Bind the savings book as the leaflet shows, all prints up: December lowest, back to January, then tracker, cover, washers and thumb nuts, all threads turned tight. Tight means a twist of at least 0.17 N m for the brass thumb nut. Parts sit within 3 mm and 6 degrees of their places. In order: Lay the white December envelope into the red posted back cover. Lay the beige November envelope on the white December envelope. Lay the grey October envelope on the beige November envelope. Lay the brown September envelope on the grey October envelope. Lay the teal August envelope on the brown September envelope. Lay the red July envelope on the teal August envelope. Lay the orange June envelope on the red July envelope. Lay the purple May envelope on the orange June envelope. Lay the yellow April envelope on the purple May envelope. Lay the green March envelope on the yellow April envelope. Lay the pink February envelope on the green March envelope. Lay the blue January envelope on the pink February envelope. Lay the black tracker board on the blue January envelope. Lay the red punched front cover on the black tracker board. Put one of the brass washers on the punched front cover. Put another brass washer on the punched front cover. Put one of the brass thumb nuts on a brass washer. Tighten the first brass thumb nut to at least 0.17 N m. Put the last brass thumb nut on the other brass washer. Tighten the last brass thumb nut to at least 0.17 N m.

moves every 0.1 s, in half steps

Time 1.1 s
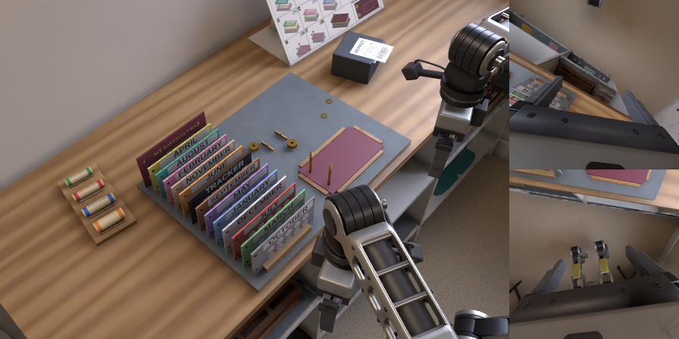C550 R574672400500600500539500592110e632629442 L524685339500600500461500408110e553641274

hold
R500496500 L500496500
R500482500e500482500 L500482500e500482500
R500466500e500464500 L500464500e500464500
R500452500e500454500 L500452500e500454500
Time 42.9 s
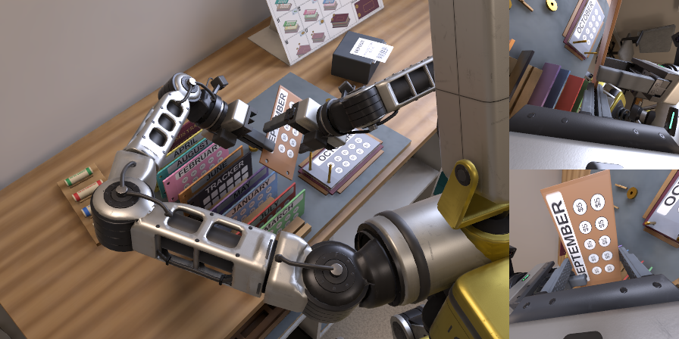C550 R505693430437570534574567498085e606646439 L499690421574567497563430466003e447645351

hold
hold
hold
L492492500e502488498
L478480500e501486496
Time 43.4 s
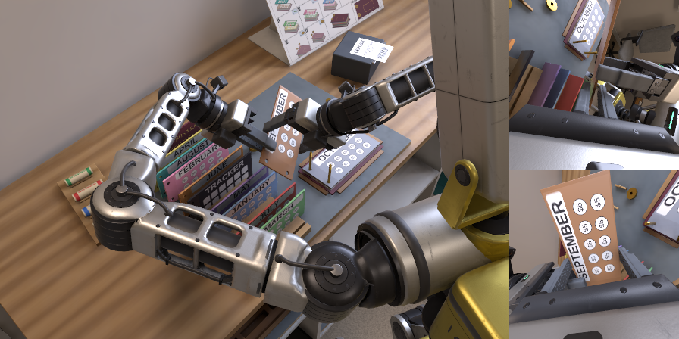C550 R505693430437570534574567498085e606647439 L498689421574567497563430466015e447644351

R504502501498502498500 L450478503501504508500
R511506506493506493500 L416488510506512523500
R526514518485514486500 L397504517509520539500
R544520526478522478500 L392522520512524551500
R559526532472528473500 L388532521512526555500
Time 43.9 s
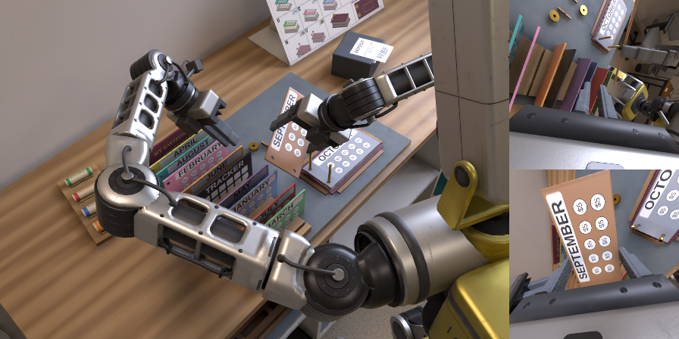C550 R509695432445577532578561487085e607646439 L480687423558581494571445456015e449640355

R565528535470532469500 L386532521512526555500e514478522
R568530536467534465500 L386532523513526557500
R569530534465534466500 L389530525515528556500
R567530532467534467500 L406538522511524547500
R565526531467532467500 L434554514508516533500
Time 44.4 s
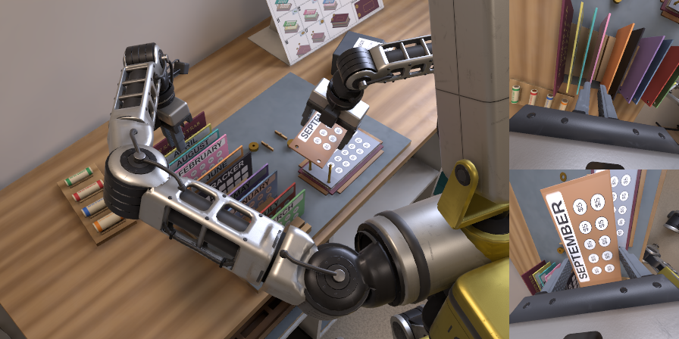C550 R529703442483597515580523445085e611646440 L448696430508600498573492433015e452637360

R553528525472526473500 L463570507506508519500
R538534517482518481500 L484574503
R523538512490512488500 L496564501
R509538506 L500552500
R502528502 L500534500
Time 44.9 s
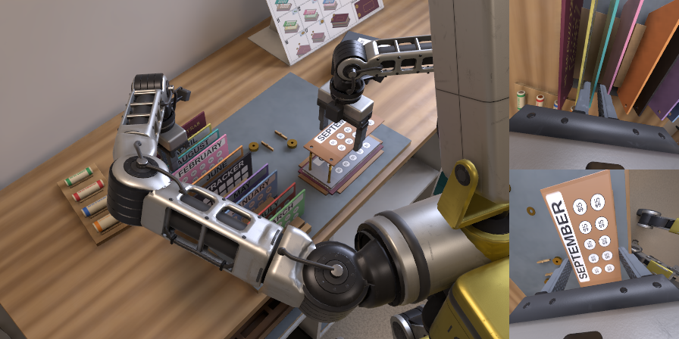C550 R538712446500600500572500431085e610651440 L443714431500600500571500430015e451643361

L500514500
R500502500500500500500
hold
hold
R500498500 L500500500500500500485
hold
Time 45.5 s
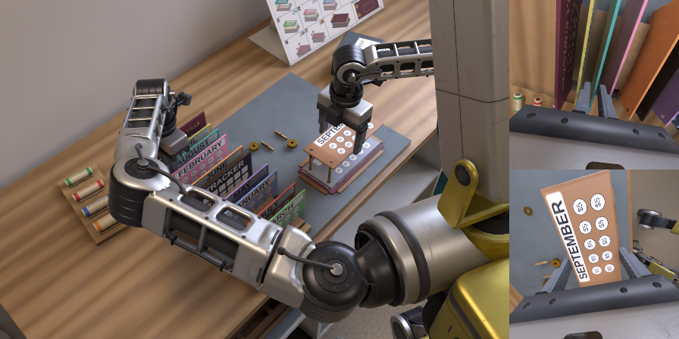C550 R538714446500600500572500431085e610652440 L443715431500600500571500430015e451644361

hold
hold
hold
hold
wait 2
L500490500
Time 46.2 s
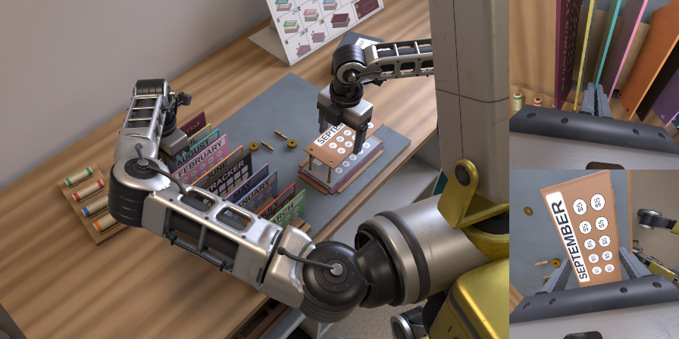C550 R538714446500600500572500431085e610652440 L443715431500600500571500430003e451644361

R500502500 L498470498
R500506500 L498438498
R500514498 L500406498e505456493
R500524498 L500400498
R500536500 L500424500
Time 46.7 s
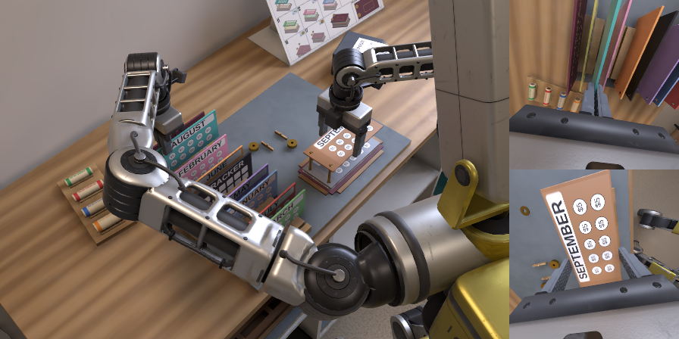C550 R538717446500600500572500431085e610653440 L443697430499600500571501430003e451636359

R498544502 L500458500
R498548502
R500540500 L500496500
R500528500 L500500500
R500516500
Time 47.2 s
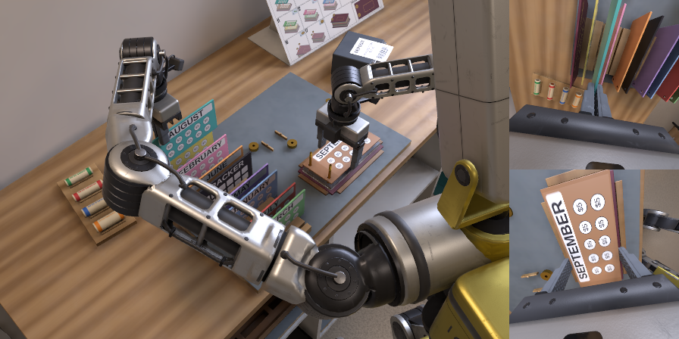C550 R538728446500600500572500431085e609659440 L443692430500600500571500430003e452634359

R500508500
hold
hold
R500498500500500500518
hold
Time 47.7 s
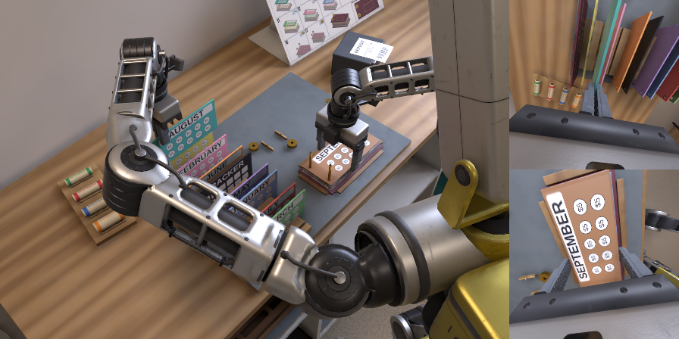C550 R538729446500600500572500431088e609660440 L443692430500600500571500430003e452634359

hold
hold
R500498500
R500482500502498500500
R501462494504496501500 L500496500
R504434477512488512500e532456506 L502482500e500498500
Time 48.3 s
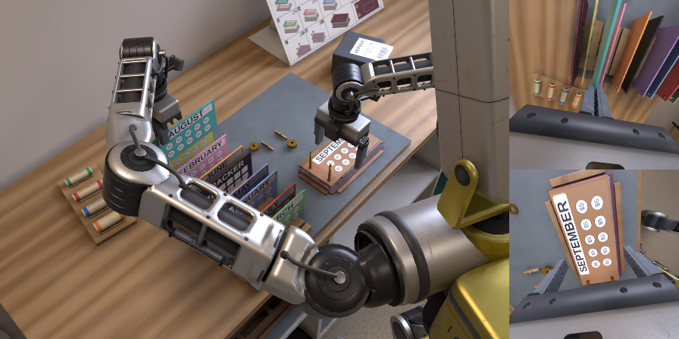C550 R538723445499600503574503433103e609657440 L443691430500600500571500430003e452634359

R506412458521480523500 L510470498499498496500e504486501
R508398446528472527500 L547470491494490481500e504490499
R507396438530468531500 L586480484491482465500e498500498
R504398434533466533500 L612498479489478453500
R494402438533466533500 L624508477488474447500
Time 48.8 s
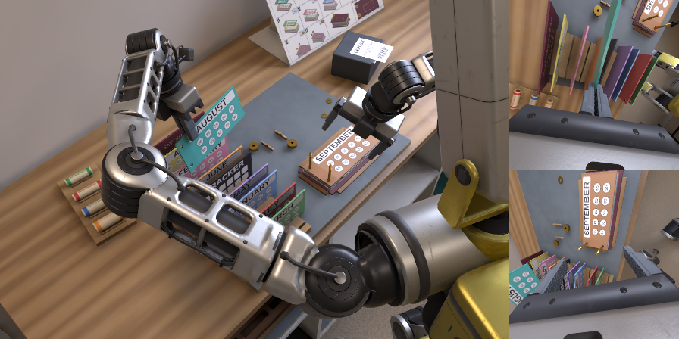C550 R540695430467591525583541461103e625642440 L462687427527596495577475441003e452634358

R457424455530468531500 L628512476486474446500
R416450475528470529500 L628512478485474444500
R389476492525474526500 L623510481488474445500e486528478
R383494506520478521500 L613508483489476451500
R401514513515484514500 L585504486491482463500
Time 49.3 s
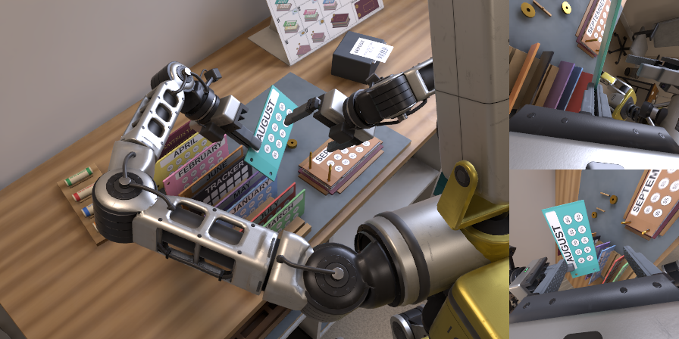C550 R515686426440573533576565494103e615641439 L494689421568573496567435463003e448641353

R426526518510492508500 L551502492495488474500
R450532517 L524502498
R468530514500500502500 L508502499499498496500
R485520509 L502500500
hold
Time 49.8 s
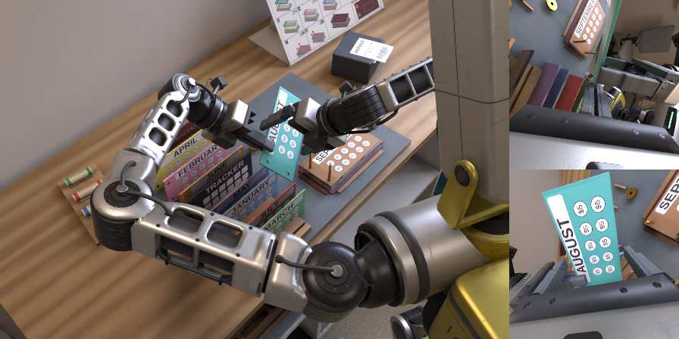C550 R505692430438570534574567497103e606647439 L499690420574567497562429467003e447644351

hold
R500500500
R500500500500500500460
R500500500500498500460
R502498500500498500460
R502498500502498500490
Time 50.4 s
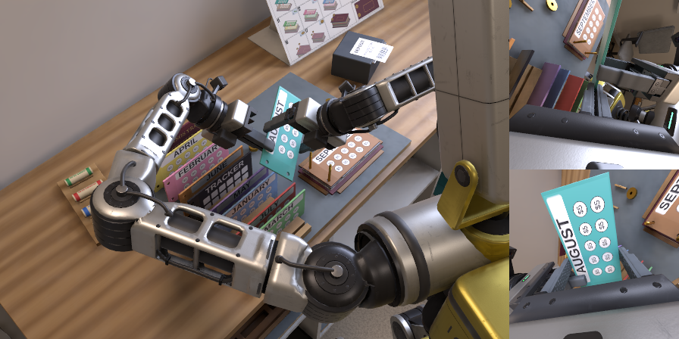C550 R505692430437570534574567498085e606647439 L499689420574567498563429467003e447644351

R502500498502500500490e500494500
R500500498500500500490e500494500
Re500496500
R500500500500498500500
hold
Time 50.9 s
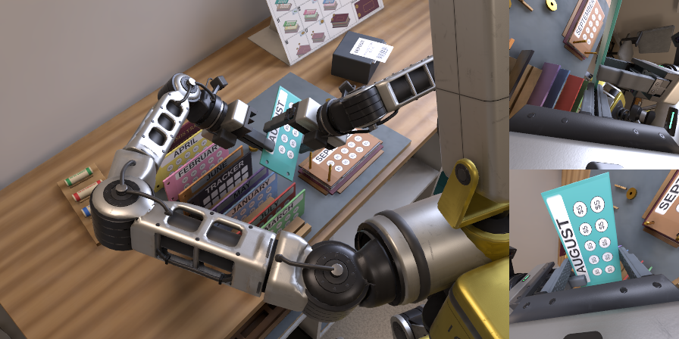C550 R505692430438570534574567498085e606646439 L499689420574567498563429467003e447644351

hold
hold
L500500500500500500512
hold
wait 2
L492492500
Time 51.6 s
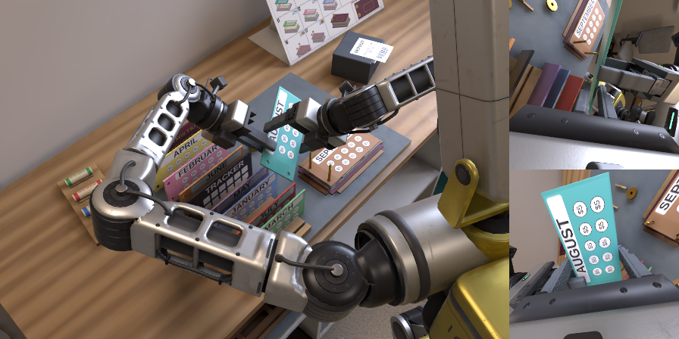C550 R505692429437570534574567498085e606646439 L499690420574567498563429467015e447644351

L478480500
R505502503498502498500 L467478488502506510500
R514506508495508493500 L463488466507514525500
R530512517487514486500 L467504445510520541500
R546522526478522478500 L477522431511524549500
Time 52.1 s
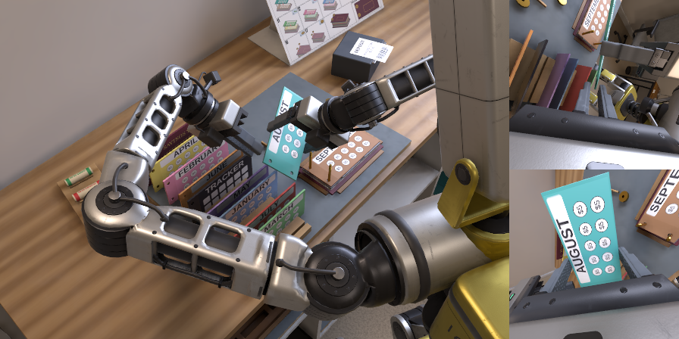C550 R509694431443575533577563491085e607645439 L491687414561579495570443458015e446640346

R557528534470530471500 L484530428512526553500
R564530537467534467500 L486532427512526555500
R568530536467534467500 L485530430512526555500
R569530534467536467500 L485528432512526553500
R567528534467536465500 L487538443510522543500
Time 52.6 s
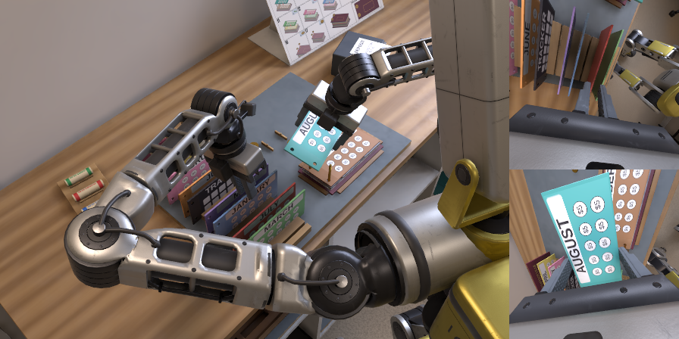C550 R526702441476595520582531451085e611645440 L487695395514599497575487436015e444638333

R563526533467532467500 L491554461506514529500
R552530527472526473500 L494568479503508516500e500510500
R538536519482520481500 L499570492
R522536510490512490500 L500560498
R509536504495506495500 L500550500
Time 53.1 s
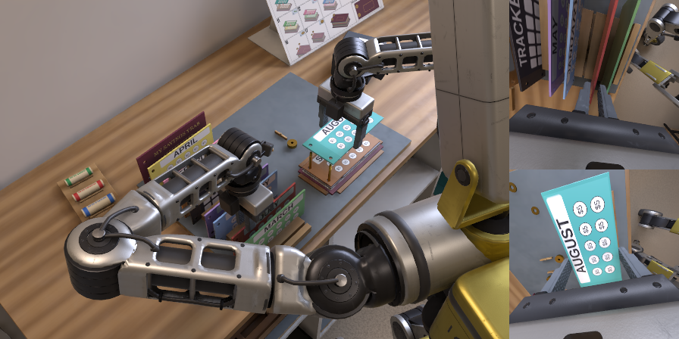C550 R538710447500600501572501430085e610650440 L486711389500600500571500430015e443642332

R502528502 L500534500
R500512500
R500502500 L500502500
hold
hold
L500500500500500500485
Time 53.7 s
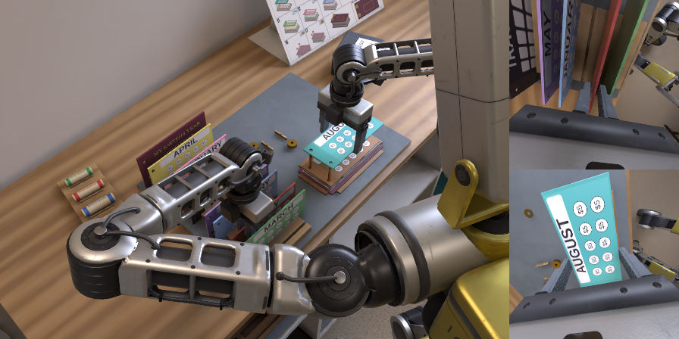C550 R539714447501600500571500430085e610652440 L486716389500600500571500430015e443643333

hold
hold
hold
L500488500
R502502500502500500500 L502468500
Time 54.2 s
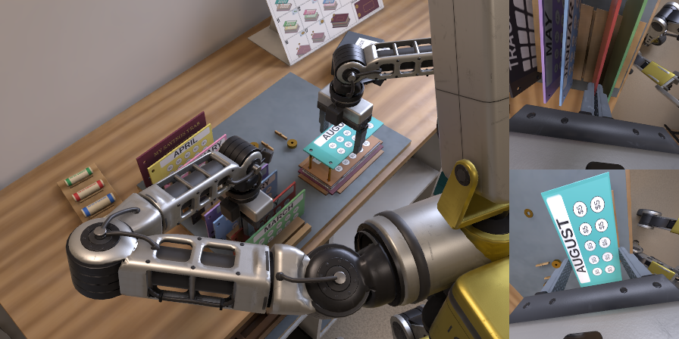C550 R539714447501600500571500430085e610652440 L486714389500600500571500430003e443643333

R502506500 L502438500
R500512500 L500406500
R500524500 L500402500
R500534500 L500424498e507472497
R500540500 L500456500
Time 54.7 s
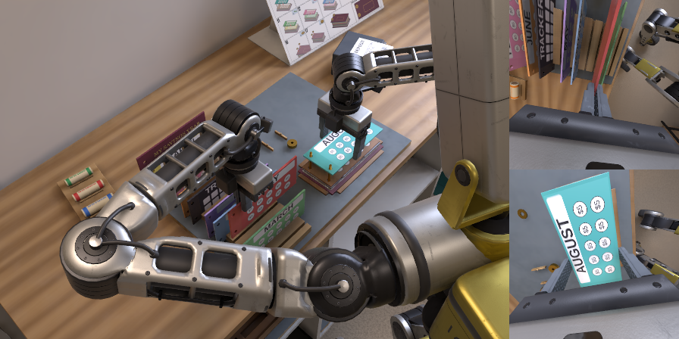C550 R539719447501600501571500430085e610654440 L486694389500600500571500430003e444638330

R500544500 L500482500
R500538500
R500526500
R500514500
hold
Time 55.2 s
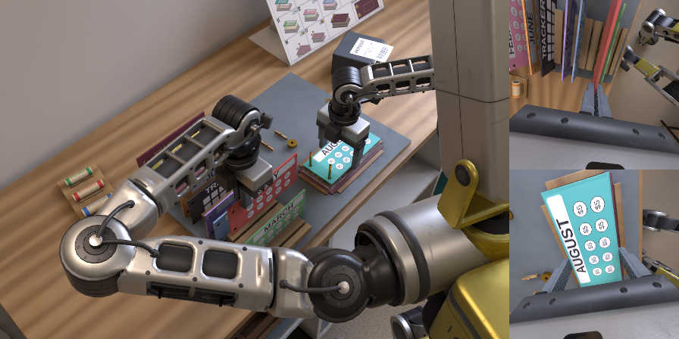C550 R539728447501600501571500430085e609658440 L486692389500600500571500430003e444637330

hold
hold
R500500500500500498518
hold
R500500498500500500500
hold
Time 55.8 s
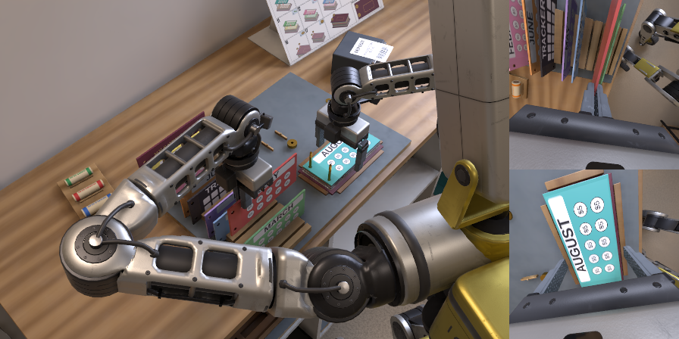C550 R539728447501600501571500430103e609658440 L486692389500600500571500430003e444637330

R500490500
R500472500500500502500
R502448487507492507500 L500492500
R504422467517482517500 L500476502
R505406448525474526500e556440504 L507470515496494491500
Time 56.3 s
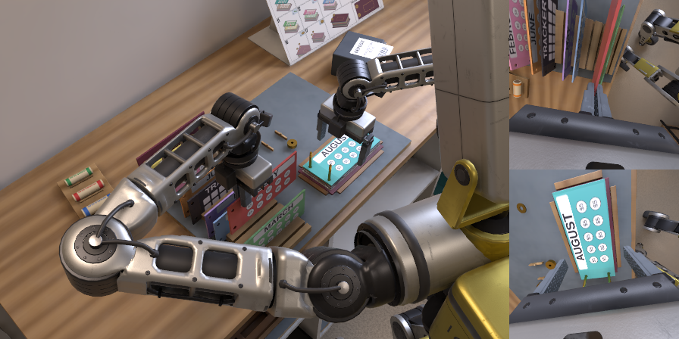C550 R539717443495600507575509435103e614653440 L486690389500600500571500430003e444636330

R507400440530468531500 L517474536493486473500
R504402436532466531500 L524488554490480459500
R500402435533466533500 L529502566488476449500
R476414446530466531500 L532512571488474445500
R434438463530466529500 L530512576488472445500
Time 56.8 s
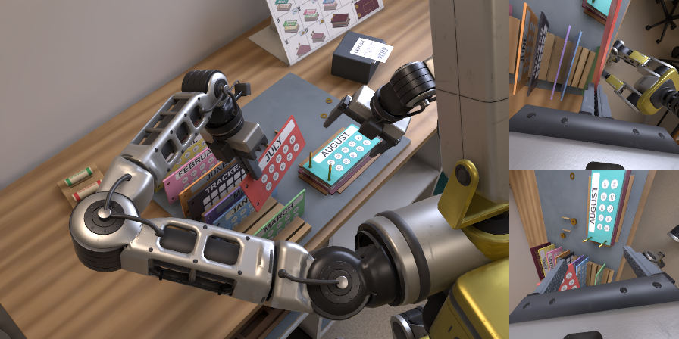C550 R538691427461587529582548468103e626639439 L492687403538592493576465446003e445637340

R399464482528470527500 L528510574488474447500
R382486500523474524500 L525510569490476449500
R392506510515480517500 L521508557492478459500
R413522514510488512500 L513504538495484472500
R440528515505494507500 L508502521497492484500
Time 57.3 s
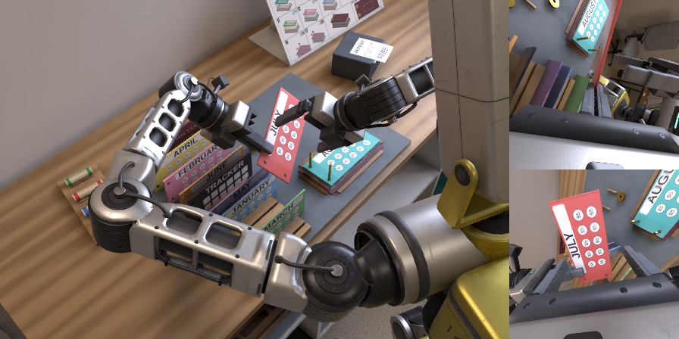C550 R511688427439572533575566496103e610643439 L498689420572569497564431466003e447644351

R460530516
R476524513
R491512506
hold
hold
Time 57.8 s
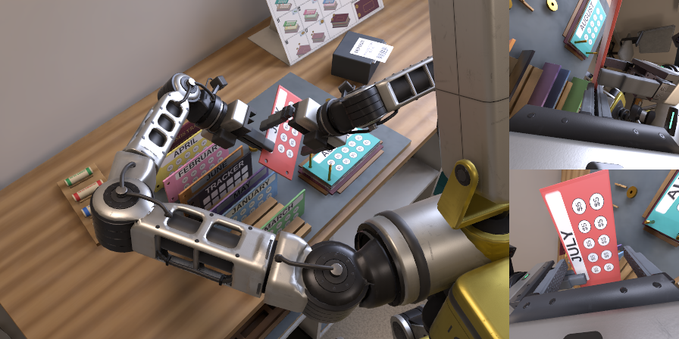C550 R505692429437571533574567498103e606646439 L499690421574567497563430467003e447645351

hold
R498500502500500500460
R498500500500500500460
R498500500500502500460
R500502500500502500490
